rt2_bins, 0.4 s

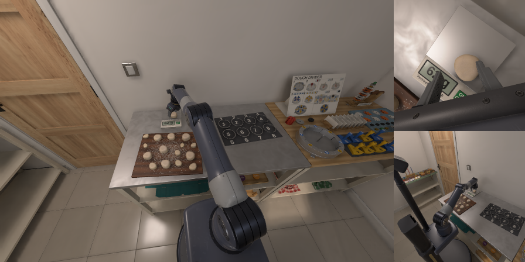R 780 185 80, 25 27 -93, 74 -67 0, 60. Base. Head -10 48. Camera 20 140 707, 66 -12 -75, -18 -98 0

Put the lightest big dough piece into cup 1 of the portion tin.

0 72 164 139 107 152 100 116 128 128 128 128 128
